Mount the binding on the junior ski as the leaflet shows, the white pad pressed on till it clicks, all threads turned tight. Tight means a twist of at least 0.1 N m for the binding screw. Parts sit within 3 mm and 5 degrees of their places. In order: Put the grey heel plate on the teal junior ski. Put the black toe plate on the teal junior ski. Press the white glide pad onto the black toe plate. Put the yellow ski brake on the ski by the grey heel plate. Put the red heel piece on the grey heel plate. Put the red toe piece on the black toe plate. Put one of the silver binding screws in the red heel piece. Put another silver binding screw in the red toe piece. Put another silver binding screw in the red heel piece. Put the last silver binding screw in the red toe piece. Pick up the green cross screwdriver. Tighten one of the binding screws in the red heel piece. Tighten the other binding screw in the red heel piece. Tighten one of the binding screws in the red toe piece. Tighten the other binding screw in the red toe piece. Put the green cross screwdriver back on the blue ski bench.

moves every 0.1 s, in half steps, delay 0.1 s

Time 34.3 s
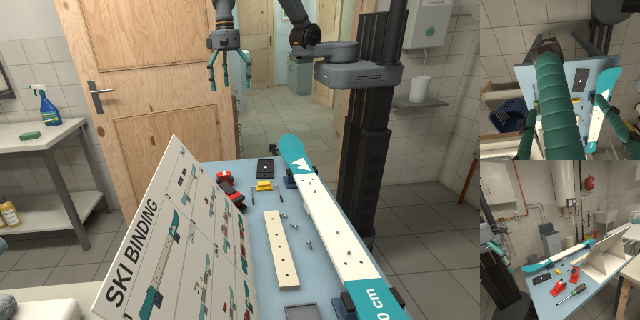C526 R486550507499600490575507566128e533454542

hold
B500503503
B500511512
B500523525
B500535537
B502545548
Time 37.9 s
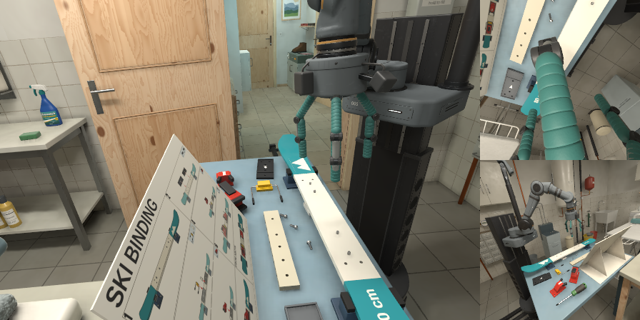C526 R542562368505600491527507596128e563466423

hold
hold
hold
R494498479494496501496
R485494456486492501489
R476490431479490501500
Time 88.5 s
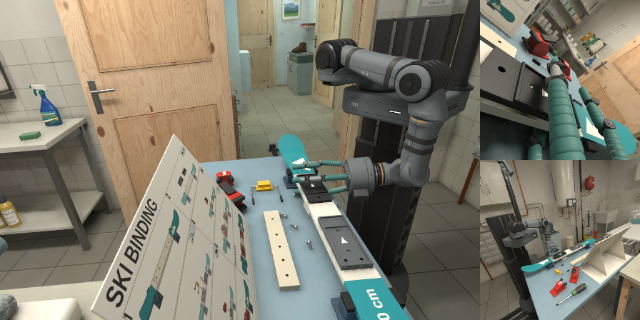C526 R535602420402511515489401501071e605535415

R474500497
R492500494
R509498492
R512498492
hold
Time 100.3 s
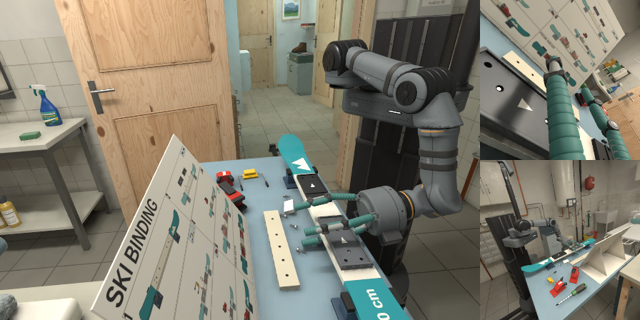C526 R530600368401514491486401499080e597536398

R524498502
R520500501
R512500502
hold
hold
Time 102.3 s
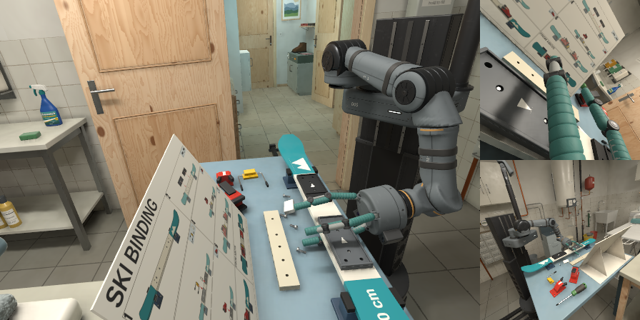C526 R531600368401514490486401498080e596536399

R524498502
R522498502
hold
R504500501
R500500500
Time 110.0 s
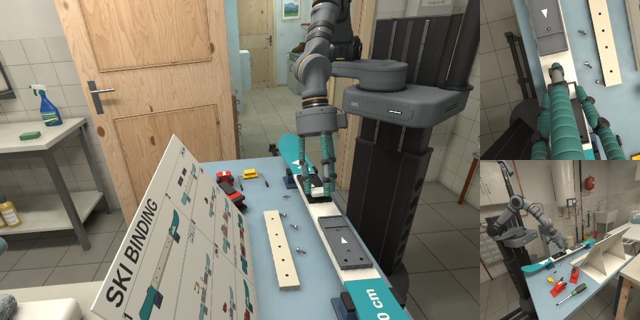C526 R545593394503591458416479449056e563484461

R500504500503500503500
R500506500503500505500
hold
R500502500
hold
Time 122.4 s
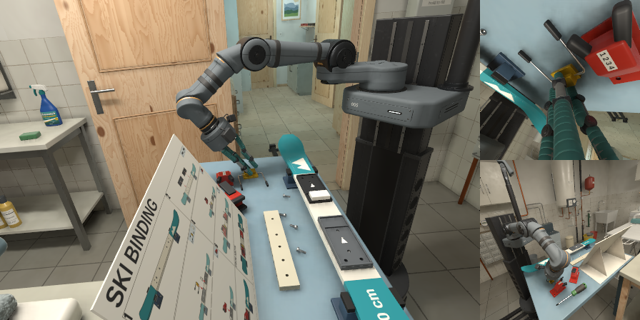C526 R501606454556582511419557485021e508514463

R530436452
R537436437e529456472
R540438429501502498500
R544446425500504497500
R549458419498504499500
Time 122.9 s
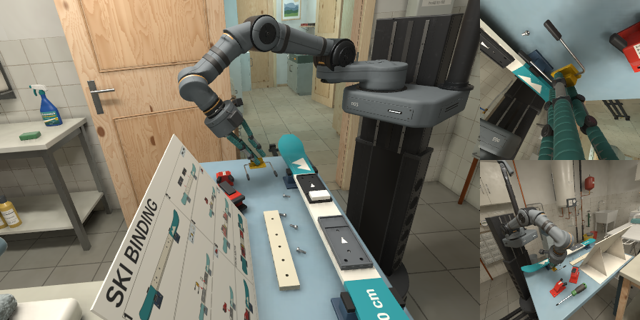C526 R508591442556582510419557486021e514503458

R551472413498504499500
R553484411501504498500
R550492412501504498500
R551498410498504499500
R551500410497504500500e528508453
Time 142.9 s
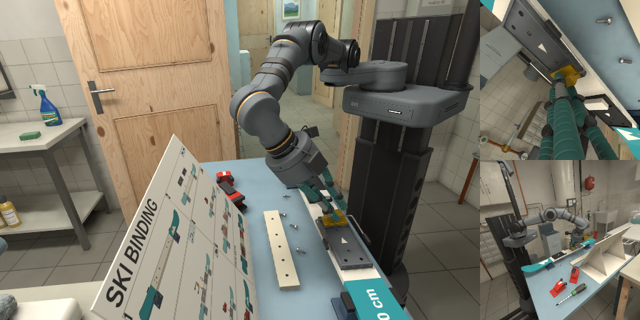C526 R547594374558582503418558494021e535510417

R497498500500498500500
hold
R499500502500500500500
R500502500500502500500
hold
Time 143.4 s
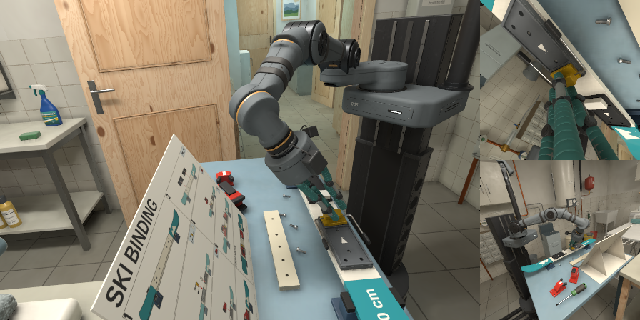C526 R547594374557582503418557494021e535510416

R500500497500498500500
R501500498500500500500
hold
R502500501500500500500
R500500503500498500500
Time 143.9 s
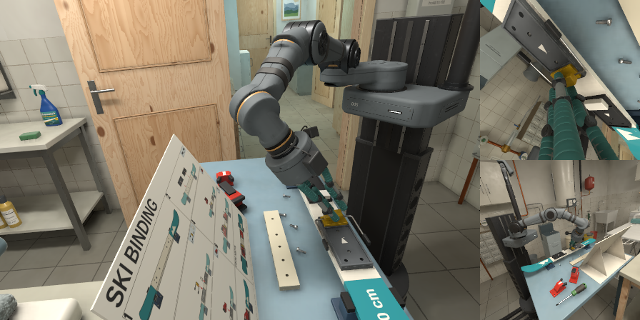C526 R547594374557582503418557494021e535510416

hold
R500502500
hold
R500504500
hold
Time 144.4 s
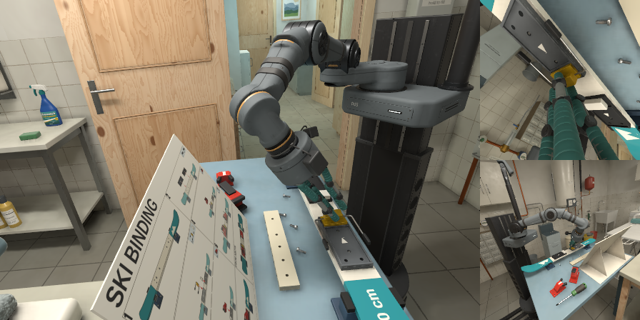C526 R547594374557582503418557494021e535510416

hold
hold
hold
hold
hold
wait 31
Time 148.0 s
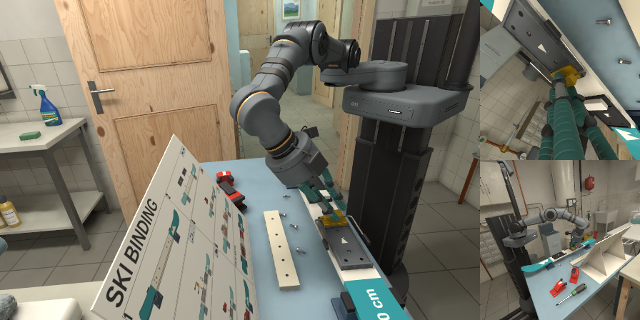C526 R547594374557582503418557494021e535510416

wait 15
R500502500
R500498500
R500494500
R500492500
R500490500
hold
hold
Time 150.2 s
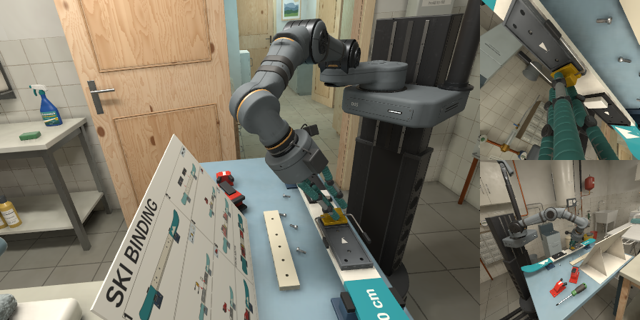C526 R547592374557582503418557494021e535509416

hold
hold
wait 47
R502500501499502504500
R503502500499504507500
hold
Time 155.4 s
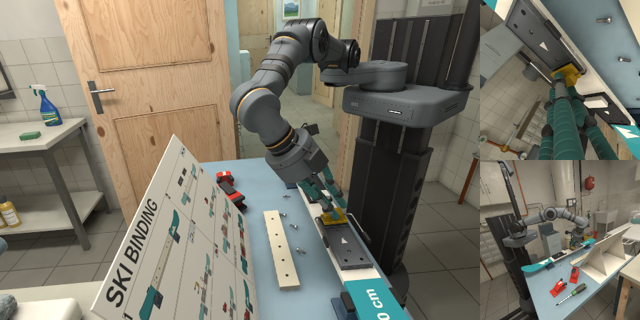C526 R547593374556583503417556494021e536508418

hold
hold
hold
hold
hold
hold
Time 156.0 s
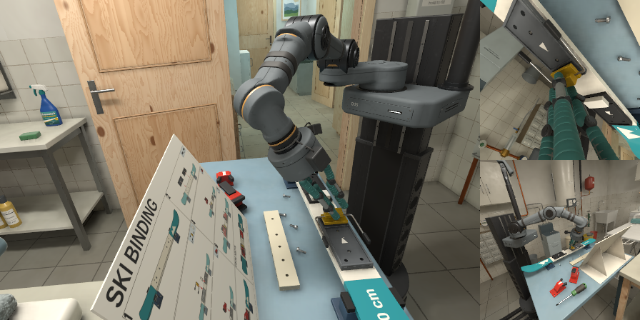C526 R547593374555584502416555495021e536508418

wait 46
R499504502500500503500
R499508502
R499508502
R500508500
hold
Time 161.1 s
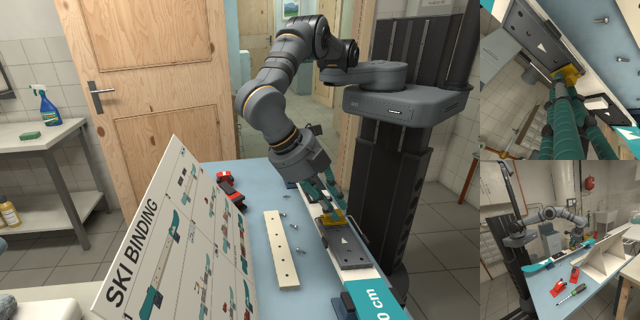C526 R547594374554584502416554495021e536508418

hold
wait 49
R500504500500498500500
R500502500
R500502500502496501500
hold
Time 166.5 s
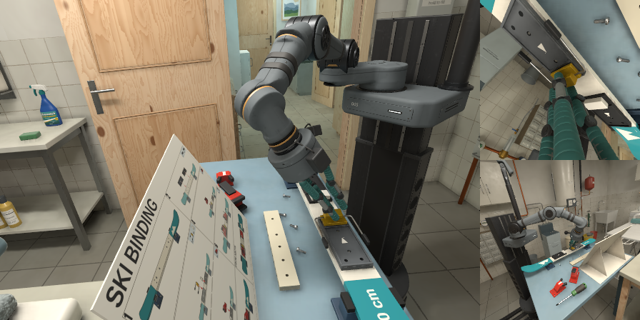C526 R547594374554584502416554494021e536508418

R498502499500500500500
R498502499500502500500
hold
R498504499500498500500
R501504498500500500500
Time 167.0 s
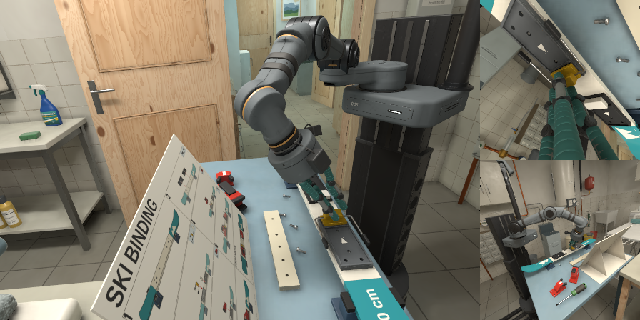C526 R547594374554584503416554494021e536508417

R501504498499502502500
R503504500499500502500
R500500503500498500500
hold
hold
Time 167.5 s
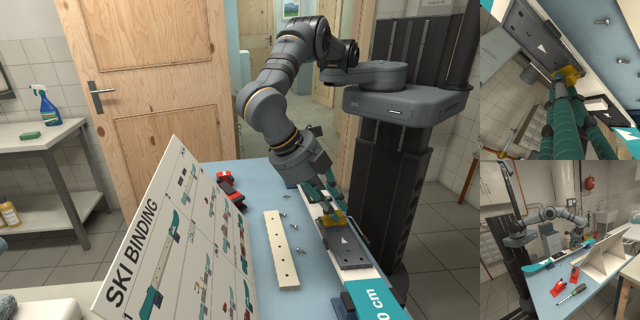C526 R547594374554584503416554494021e536508417

R500502500
R500504500
hold
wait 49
R500502500500502500512
hold
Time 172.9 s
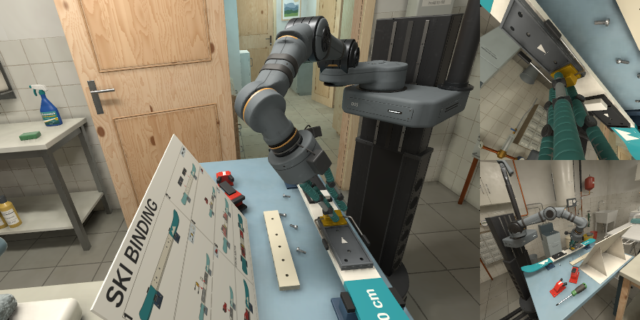C526 R547594374554584503416554494021e536508417

hold
hold
hold
hold
hold
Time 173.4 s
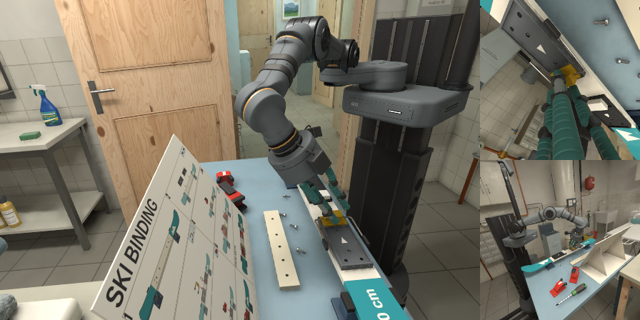C526 R547595374554584503416554494033e536508417

hold
R499478502502500501500
R497456510505506504504
R491450542518524515500
R482458576534542525508e524434559
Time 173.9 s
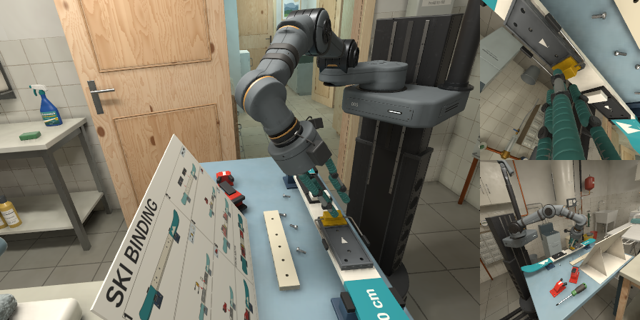C526 R546589376552586503414552500034e537504419

R463468589540556533500
R444480586542566537505
R426492574539570540500
R414498563537572543506
R407502558531574547500
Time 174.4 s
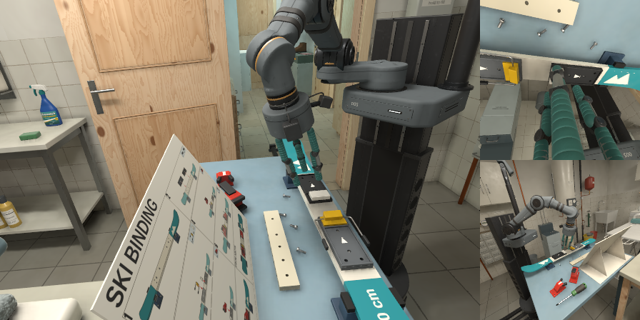C526 R530583399523596514426508567050e542488435

R405504559526574547505
R400508555520572551500e496508517
R395514548516572552505e494518513
R394522540509570552500e486528504
R394528531505564551504e483538499
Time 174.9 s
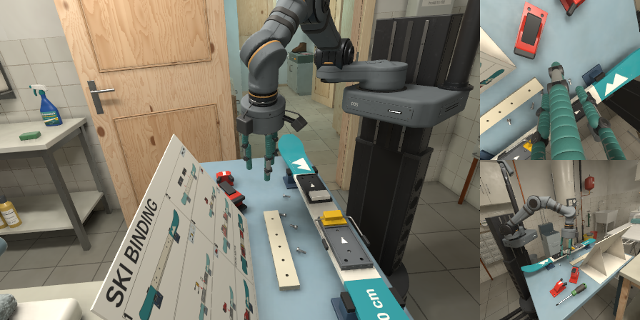C526 R507585412495597525483475595059e541489438

R397534521503556547500
R405538512500548541500
R425534506497534532500
R449524502498520522500
R474512500498510512500
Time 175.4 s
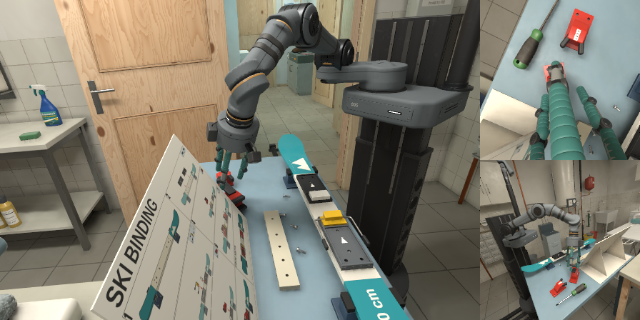C526 R483593416475591532534477591062e535501436

hold
hold
hold
R499520502
R499538504
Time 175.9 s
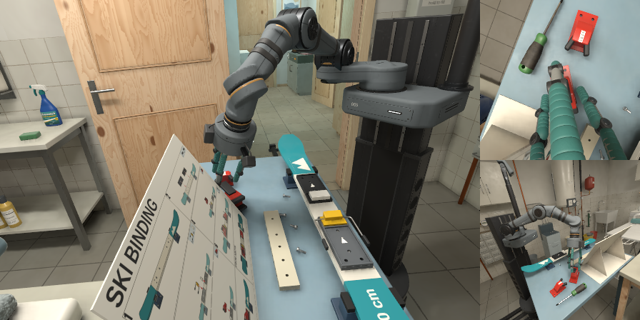C526 R481595416473591532537479591062e534504435

R499546504500500503500
R500542503
R503534500
R500526500
R498516499
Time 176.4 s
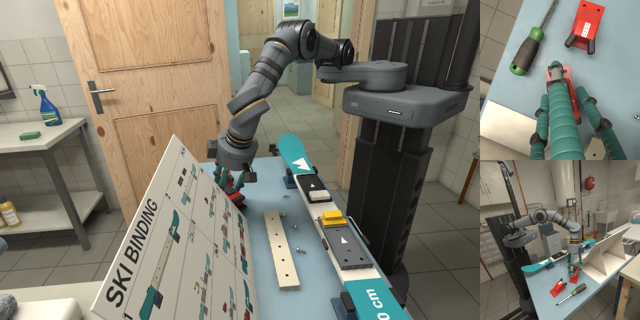C526 R481605417472590533537479590062e533509434

hold
hold
R502500501500500500473
hold
R500500500
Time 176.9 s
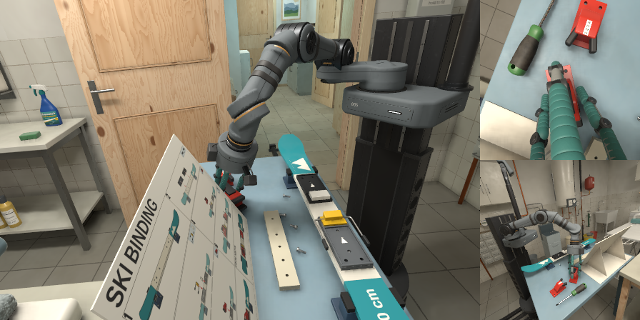C526 R481606417472590532537479590055e533511434

hold
hold
hold
hold
hold
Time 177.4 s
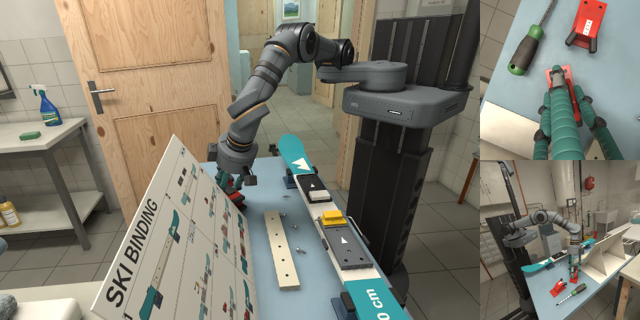C526 R481606417472590532537479590047e533511434

R502478501
R506454502500498497500
R522428505498494496500
R537414512499490494500
R548408517501486493500
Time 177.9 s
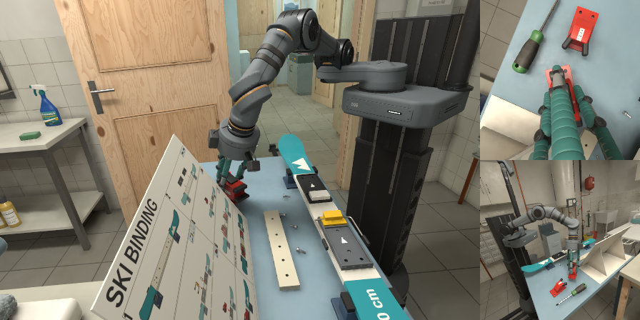C526 R484596418472591531534479592047e535504437

R553408518500484490500e538426542
R557412513500480490500e544430544
R563414505500474487500e543432539
R571424489498460483500
R580436473498446477500
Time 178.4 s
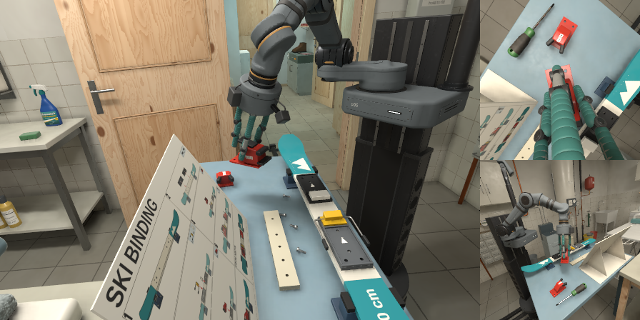C526 R499572421474594524511478597047e547483448

R584456455496432476500
R585472438495422478500
R583486428493418481500
R582496423490416484500
R581500424487414487500
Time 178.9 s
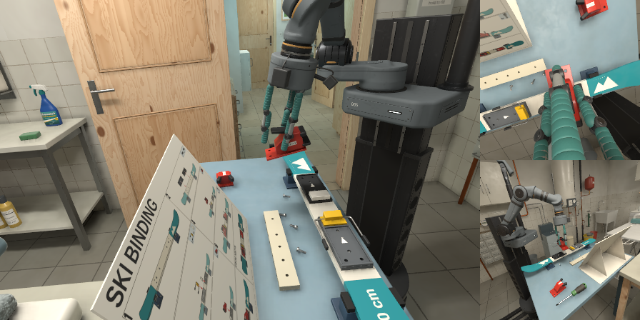C526 R523563404483598502438488577047e559471453

R579500423485414490500
R579498423484414494500
R581498421483414499500e524504499
R579502420481414505500
R572506419478416508500
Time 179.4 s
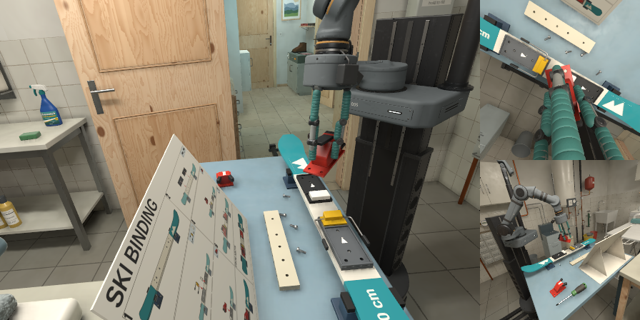C526 R543564385492598481402495517047e564470453

R556522414480422509500
R534540409481432510500
R506556411484448510500
R485564420485464508500
R476566431489474507500
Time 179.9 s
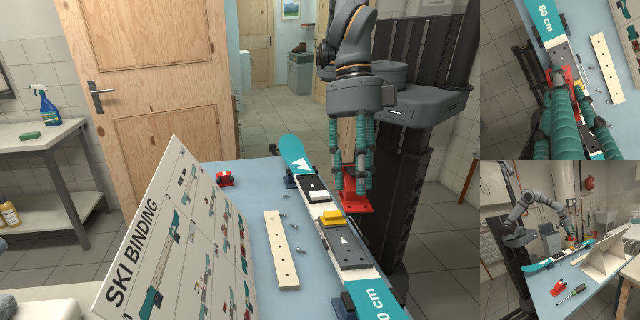C526 R552575360501592462411483457047e563480440

R478562442492480506500
R485554464493488505500
R493542484
R497522497
hold
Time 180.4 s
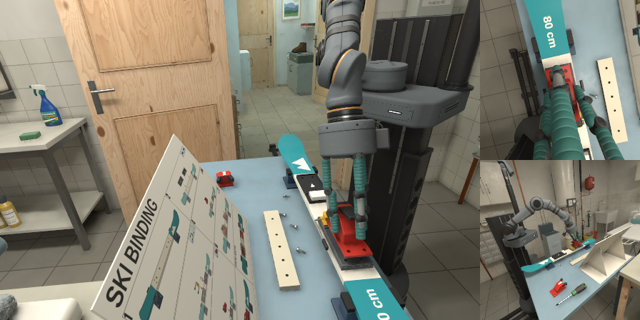C526 R548588352502591458417478449047e560490432

hold
hold
R497506500
R497510500498500499500
R498508499
hold
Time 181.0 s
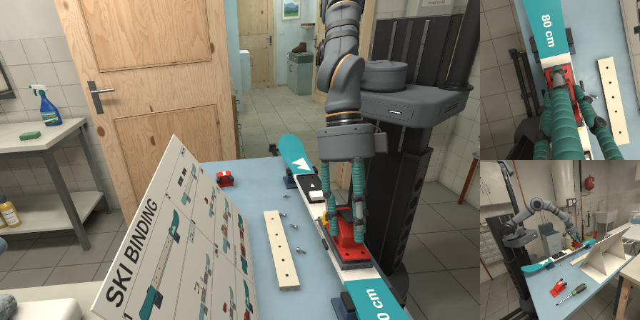C526 R548590352503590457416478449047e559492432

hold
R498502499503500500500
R498504496504500501500
R501506496
R501506498
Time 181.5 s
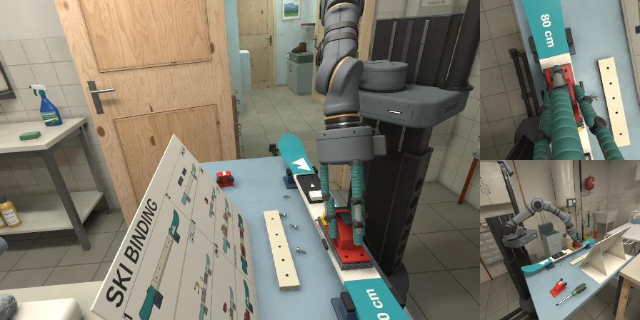C526 R548591351503591458416479449047e559492430

R500508503
R500510503
hold
R500512503
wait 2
R500504503
R500496503
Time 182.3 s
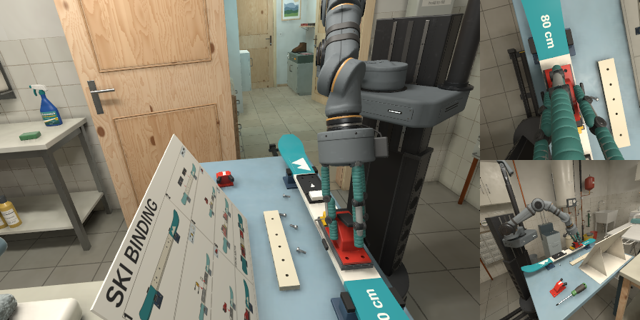C526 R548591351502591458417478449047e559492430

R502494504
R501494506
R502496504501500498500
hold
hold
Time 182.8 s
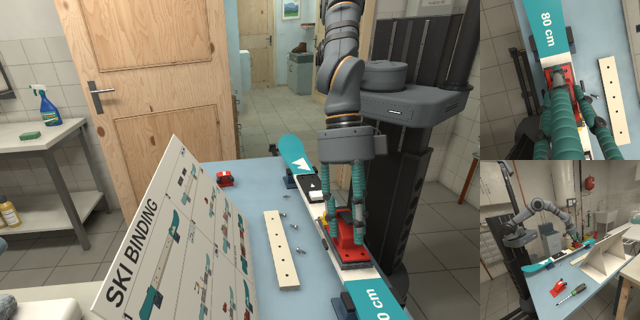C526 R548590352503591459416480449047e559492430

hold
R499502502
R499504502502500501500
R500506500
R500506500
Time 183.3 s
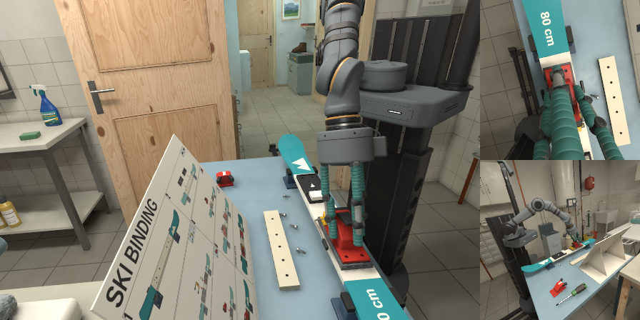C526 R548591352503591459417480449047e559492430

hold
hold
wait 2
R500502500500500500510
hold
hold
